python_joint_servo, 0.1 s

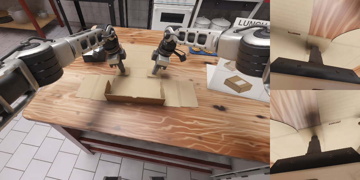R joints 82 13 -108 43 -68 63 -59, 590 -100 21, 3 24 -97, -99 10 0, 0. L joints 75 4 -86 29 -87 70 -74, 607 64 21, 4 -25 -97, 99 -9 7, 0. Torso joints 414. Base. Head 0 52. Camera 112 0 471, 62 0 -78, 0 -100 0
right.servo_j([1.439, 0.224, -1.888, 0.757, -1.183, 1.107, -1.029])
right.gripper.move(0.000)
left.servo_j([1.308, 0.063, -1.495, 0.503, -1.525, 1.229, -1.285])
left.gripper.move(0.000)
torso.move(0.414)
base.move(0.000, 0.000, 0.000)
head.move(0.000, 0.901)

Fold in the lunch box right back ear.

right.servo_j([1.515, 0.244, -1.897, 0.833, -1.197, 1.155, -0.962])
left.servo_j([1.344, 0.099, -1.497, 0.586, -1.522, 1.283, -1.230])
head.move(-0.001, 0.899)
